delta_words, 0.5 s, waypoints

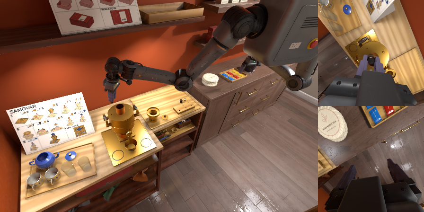R 731 665 1184, -4 99 15, 98 0 21, 94. L -255 605 730, -19 98 0, 20 4 98, 22. Base. Camera 1732, 2 67 74, 100 -3 0

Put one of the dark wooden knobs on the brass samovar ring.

R right 1 tipaway 0 L left 19 down 63 near 19 tipaway 1 ccw 10 tipright 10 close 10 B500500500
